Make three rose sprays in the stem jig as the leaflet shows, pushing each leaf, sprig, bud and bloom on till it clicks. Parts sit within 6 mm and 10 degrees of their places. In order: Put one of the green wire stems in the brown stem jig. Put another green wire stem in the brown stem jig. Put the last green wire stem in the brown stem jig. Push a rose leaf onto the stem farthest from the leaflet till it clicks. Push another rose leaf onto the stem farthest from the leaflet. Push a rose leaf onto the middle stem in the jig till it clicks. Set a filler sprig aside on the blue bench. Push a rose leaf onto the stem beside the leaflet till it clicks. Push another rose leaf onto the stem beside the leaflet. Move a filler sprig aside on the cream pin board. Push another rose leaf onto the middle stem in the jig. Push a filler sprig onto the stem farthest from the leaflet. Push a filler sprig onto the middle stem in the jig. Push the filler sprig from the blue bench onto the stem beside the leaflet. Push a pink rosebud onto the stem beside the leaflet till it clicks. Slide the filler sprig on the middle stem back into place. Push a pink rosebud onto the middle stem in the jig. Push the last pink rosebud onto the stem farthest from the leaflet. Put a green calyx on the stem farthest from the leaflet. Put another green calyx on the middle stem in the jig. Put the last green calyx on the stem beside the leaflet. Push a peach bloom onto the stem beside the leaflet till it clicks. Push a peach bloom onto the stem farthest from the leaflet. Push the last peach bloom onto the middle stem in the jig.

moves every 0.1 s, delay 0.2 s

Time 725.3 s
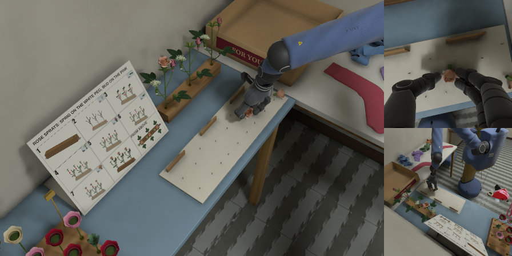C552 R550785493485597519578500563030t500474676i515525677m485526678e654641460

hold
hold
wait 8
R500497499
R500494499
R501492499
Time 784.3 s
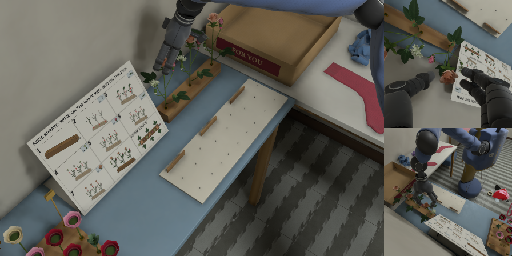C552 R477725496464593506479498402060t500458677i515540678m485541678e616650464

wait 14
R501495499
R501491500
R501482500
R503475499
R508470495
R514469489
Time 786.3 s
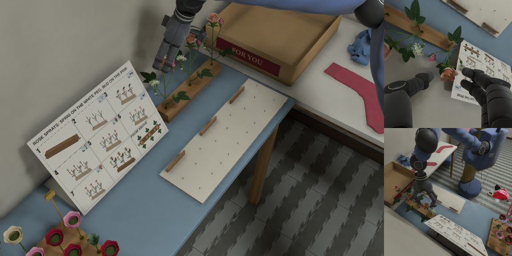C552 R477719496464593506479498402060t500458677i515541678m485541678e616647462

R524472482
R533477475
R538479472
R538480472
R529485478
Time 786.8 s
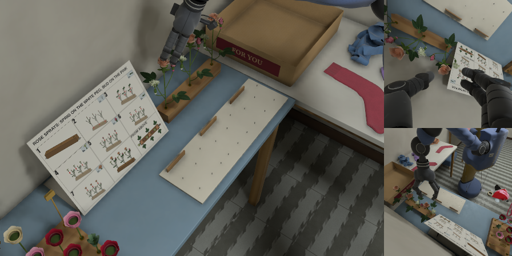C552 R490706487464593507478499402061t500458677i515541678m485541678e630641460

R519490485
R509496492
hold
hold
hold
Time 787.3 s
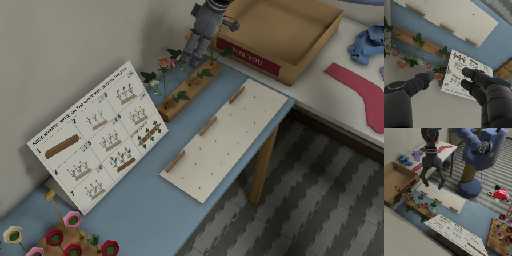C552 R499702480464593507479499402061t500458677i515541678m485541678e638640459

hold
hold
hold
hold
hold
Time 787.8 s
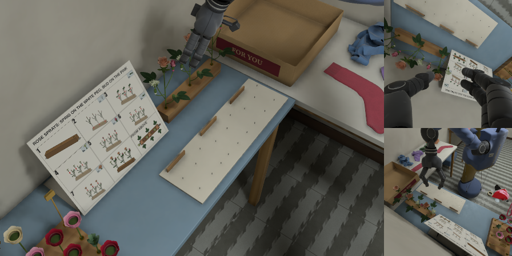C552 R499702481464593506479499402061t500458677i515541678m485541678e638639459

hold
hold
hold
hold
hold
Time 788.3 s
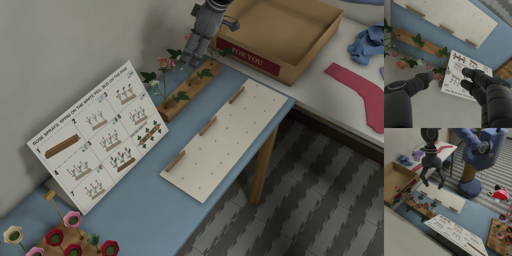C552 R499702481464593506479498402061t500458677i515541678m485541678e638639459

done
